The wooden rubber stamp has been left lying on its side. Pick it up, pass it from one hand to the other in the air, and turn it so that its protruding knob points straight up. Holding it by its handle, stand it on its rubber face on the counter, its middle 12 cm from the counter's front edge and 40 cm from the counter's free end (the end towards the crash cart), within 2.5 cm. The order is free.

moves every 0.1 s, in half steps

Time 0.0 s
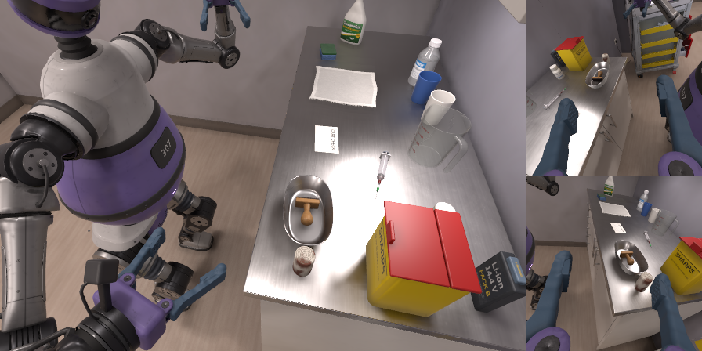C550 R476604297545530584588503452100e399646268 L476582444521534408403498477100e462639521

hold
L505506489502498501500
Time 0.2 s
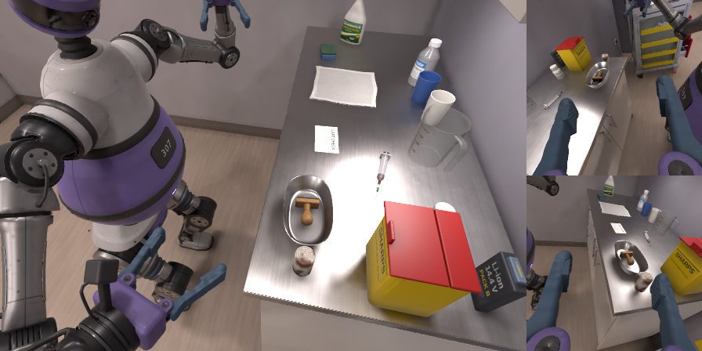C550 R476604297545530584588503452100e399646268 L477582444521534408403498477100e462639521

L514514473502494501500
L526524453506488502500
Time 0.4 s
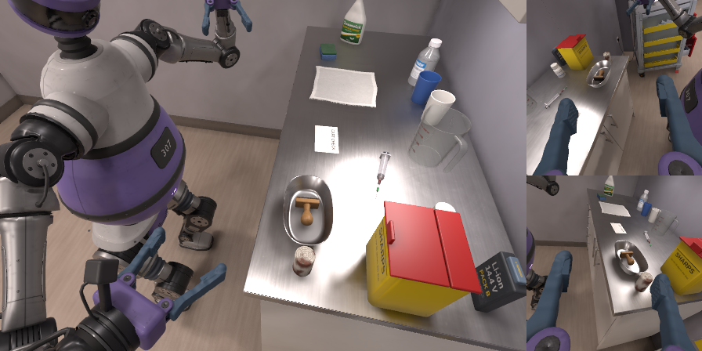C550 R476604297545530584588503452100e399646268 L479584440523536409403498474100e462638522

L534532437510484503497
L543534429512478503500e528464497
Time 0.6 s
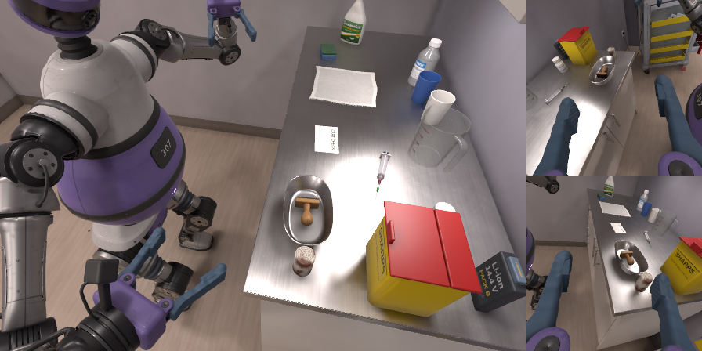C550 R476604297545530584588503452100e399646268 L483588432529540413405498468097e463635522

L554532426511474505493e545456481
L555534424513472506500e560456463
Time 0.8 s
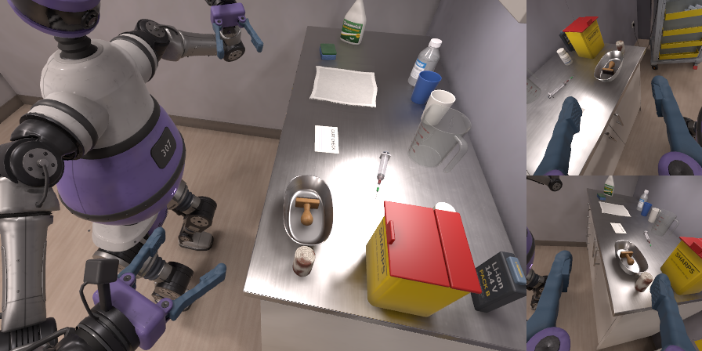C550 R476604297545530584588503452100e399646268 L489592424536545418409498458090e468631520

L546538424515470506493e570462443
L537542427514468508500
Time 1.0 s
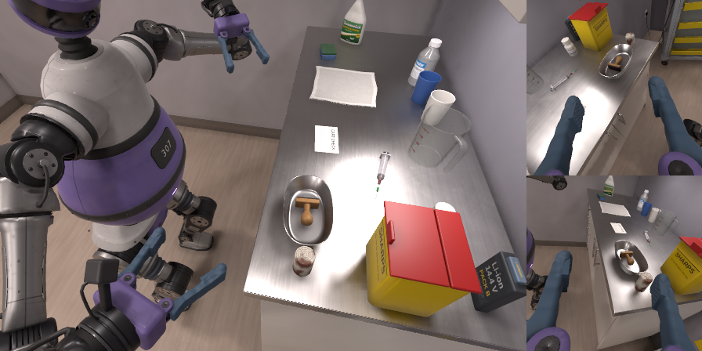C550 R476604297545530584588503452100e399646268 L494596416544550426414498448083e475627514

L528544431512468510492
L527544435512468510500
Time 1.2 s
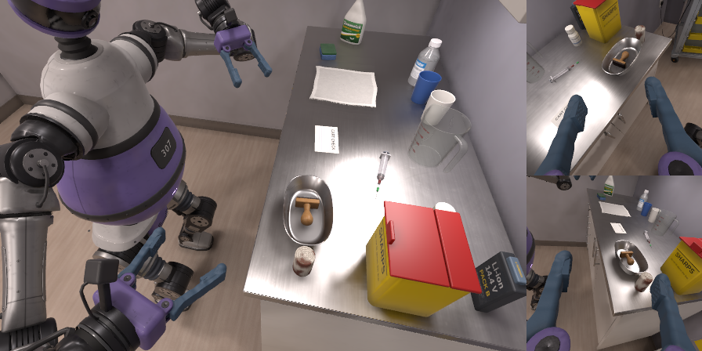C550 R476604297545530584588503452100e399646268 L496601408550555434421497438076e482624506

L530540436512466508493
L534536437512468510500
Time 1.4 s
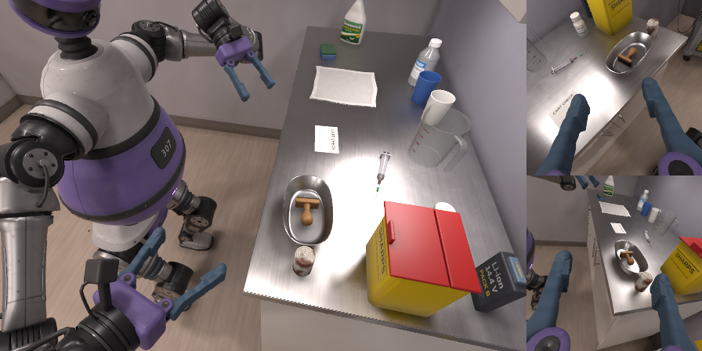C550 R476604297545530584588503452100e399646268 L500606401556560443430498429069e488622496

L533536441513470514492
L531536442512470516500e529460427
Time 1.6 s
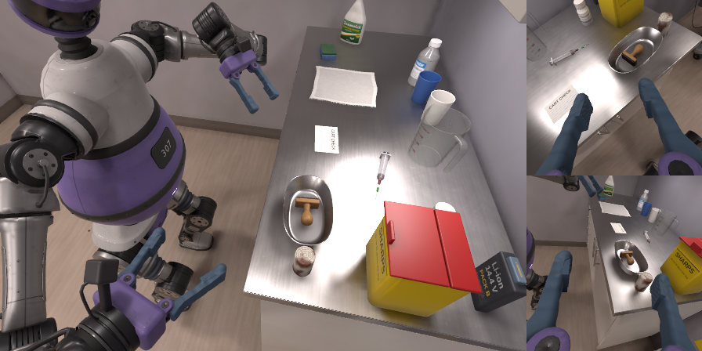C550 R476604297545530584588503452100e399646268 L504610395558566452438498422061e492619486

L531536442510470515493e523442440
L533538441510470515500e519440441
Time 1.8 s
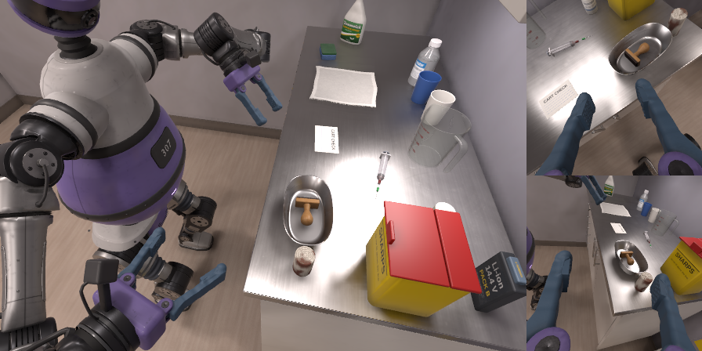C550 R476604297545530584588503452100e399646268 L506613390559570460445498416055e494613479

L534540439508470515492e513448431
L534540437508470517500e508452426
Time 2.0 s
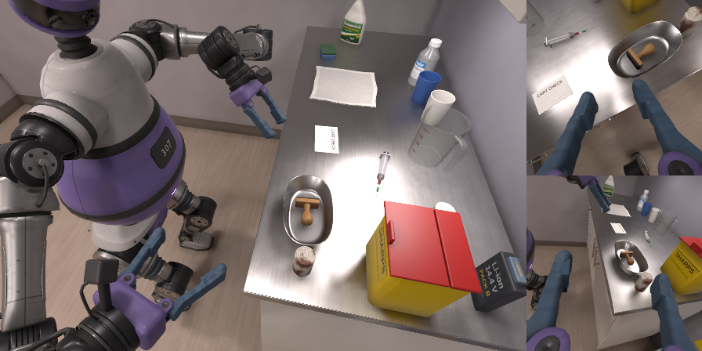C550 R476604297545530584588503452100e399646268 L511618381559576471458498409047e496607472

L535542435508472517493e504466420
L536546431505472518500e498488412
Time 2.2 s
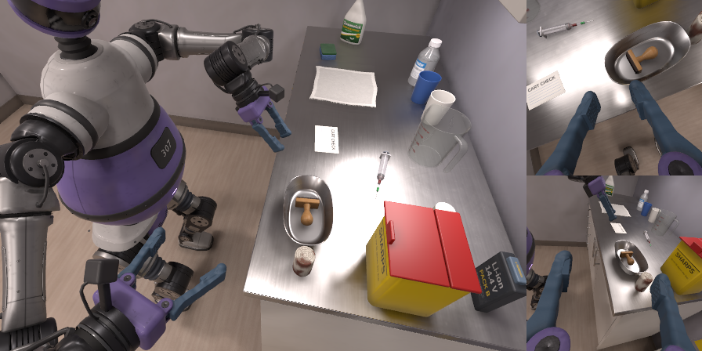C550 R476604297545530584588503452100e399646268 L515623374556580480468499405040e496603463

L536550429505472518495
L536554431503474518500
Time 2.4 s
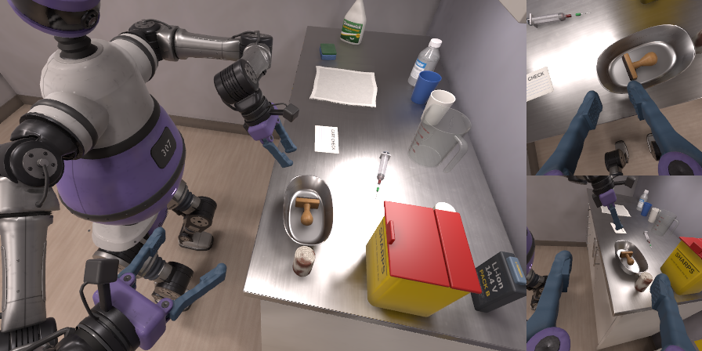C550 R476604297545530584588503452100e399646268 L519629366552584488479499402035e496603453

L534554437502478515500
L529550450501484511500
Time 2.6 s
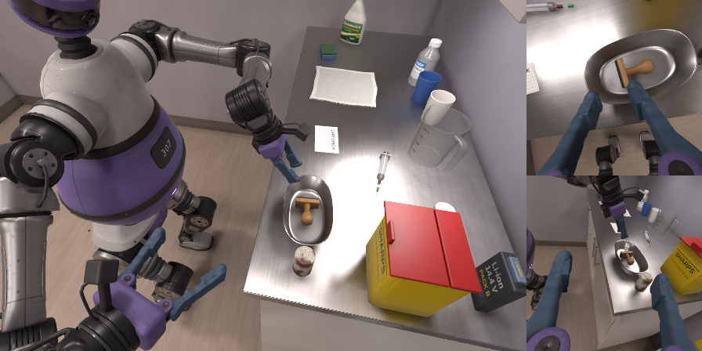C550 R476604297545530584588503452100e399646268 L523635360548587493487500401035e494605444

L520542466498490506500
L511528484499494504500
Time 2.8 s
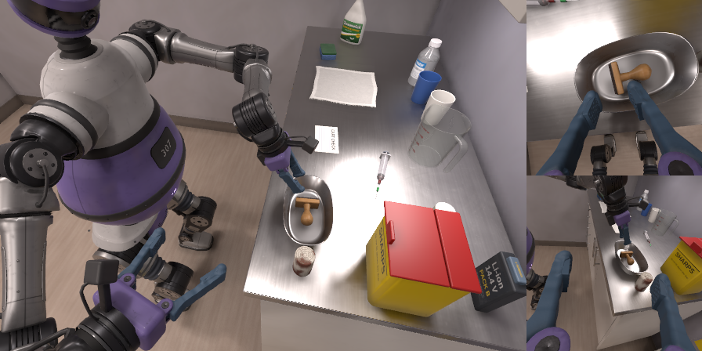C550 R476604297545530584588503452100e399646268 L524638357547588494490499401035e492606439

L504512495
hold
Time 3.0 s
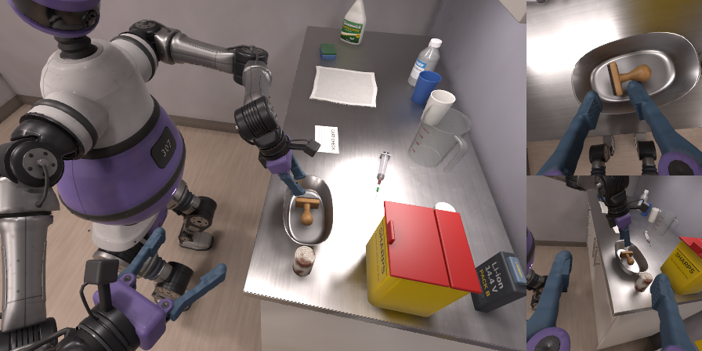C550 R476604297545530584588503452100e399646268 L525640357547588495491499400035e492607438

hold
L500504500
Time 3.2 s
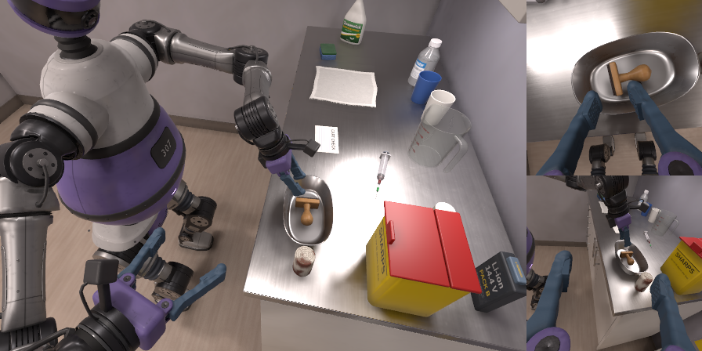C550 R476604297545530584588503452100e399646268 L525640357547588495491499400035e492607438

L500524500
L502548501499502502500
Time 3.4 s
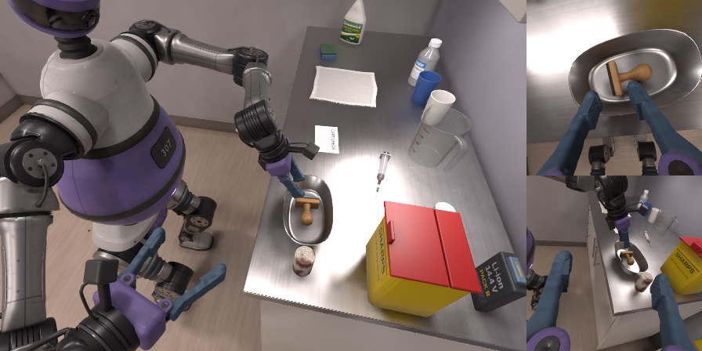C550 R476604297545530584588503452100e399646268 L525643357546588495490499400035e492608438

L506564500
L510568501
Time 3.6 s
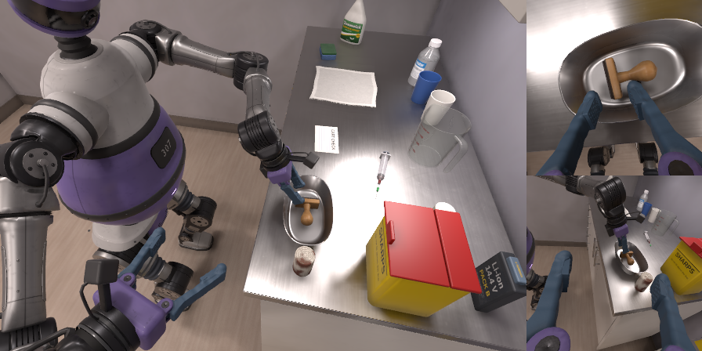C550 R476604297545530584588503452100e399646268 L526651357546589494490499401035e492612439

L508552500
L506532500
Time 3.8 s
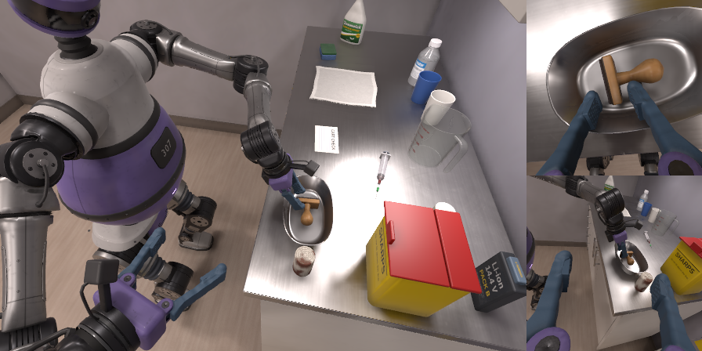C550 R476604297545530584588503452100e399646268 L526656357546589494490499401035e491615439

L502514499
hold
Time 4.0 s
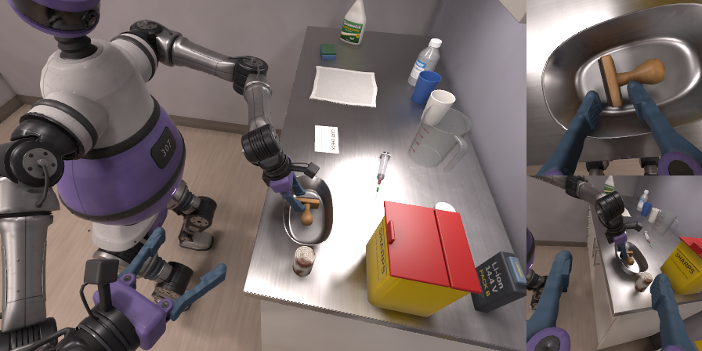C550 R476604297545530584588503452100e399646268 L527657357546589494490499401035e491616439

hold
L500500500499500502465
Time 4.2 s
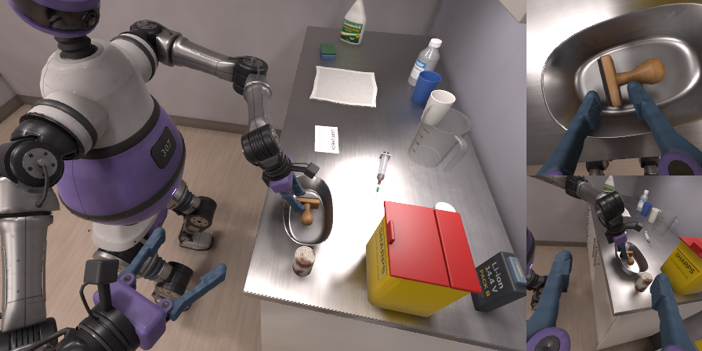C550 R476604297545530584588503452100e399646268 L527657357546589494490499401035e491616439

hold
hold
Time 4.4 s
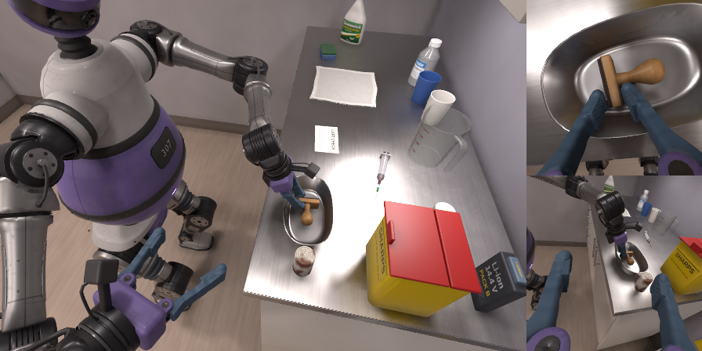C550 R476604297545530584588503452100e399646268 L527657357545589494490498401021e491616439

hold
hold
hold
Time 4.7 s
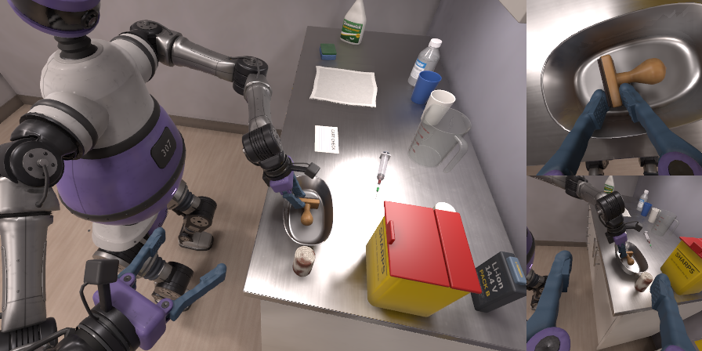C550 R476604297545530584588503452100e399646268 L527657357545589494490498401016e491616439

R514496516498504506500 L501472502
R530492535499508512500 L501446504499498498500
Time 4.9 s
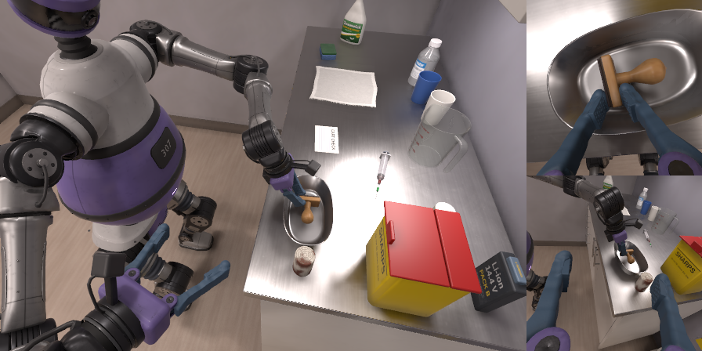C550 R478603299545532583587506451100e400645267 L527653357545589494490498401016e491614439

R542488551499514518500 L504432509492496492500
R548488557497520524500 L507434512485494486500
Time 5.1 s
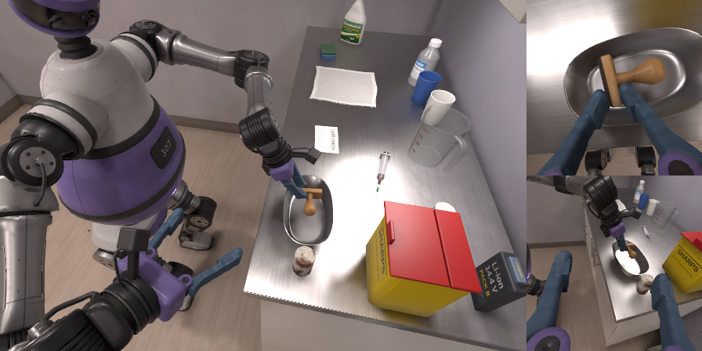C550 R483602305548536580583512446100e402642266 L527645358549587491492495401016e492611441

R548488557496522528500 L507442512478492483500
R544490552498524529496 L506456510474492482500
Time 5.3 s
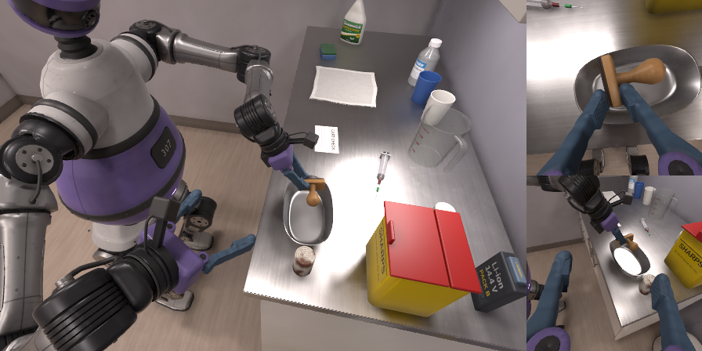C550 R488601311550542576576520439100e405637264 L528639359555582485494486401016e494610445

R543490547499526527500 L508464508472492482500
R541492547501526527491e551468502 L507466510469492485500
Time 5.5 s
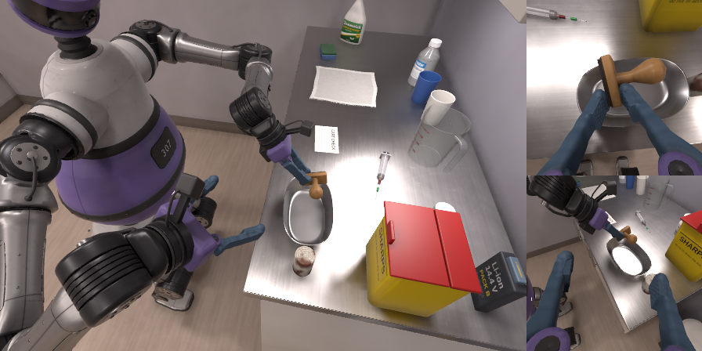C550 R493600316552548571568527431092e409632262 L529635360561576478496475403016e495611449

R541492547503526526500 L506468510466494488500
R540492544503526526495 L506470510465494492500
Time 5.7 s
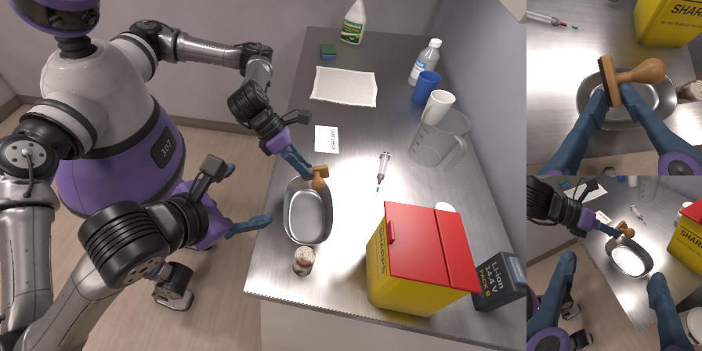C550 R497599322554553566557534426088e415629263 L529632361564570469497463407016e495612455

R538492542504528524500 L505468512465496499500
R540494544506528522494 L506468514465498505500
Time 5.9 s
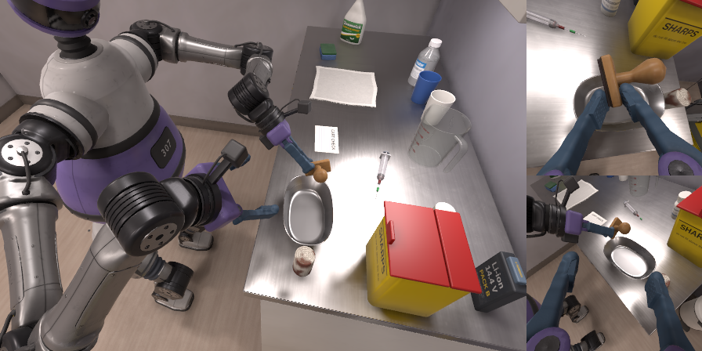C550 R502599326555557561546540421082e422626265 L530628363565566461498451413016e495615460

R539494546509528521500 L506468514468496512500
R541494545509530519495 L506468516470496517500
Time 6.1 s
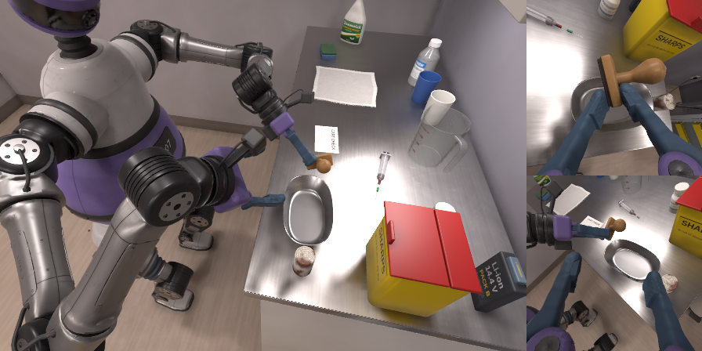C550 R506598331557559557534546418077e428624267 L530625364562564454503440420016e495617464

R543496545512530518500 L505464518474498520500
R545496548515530514494 L507466521476500520500
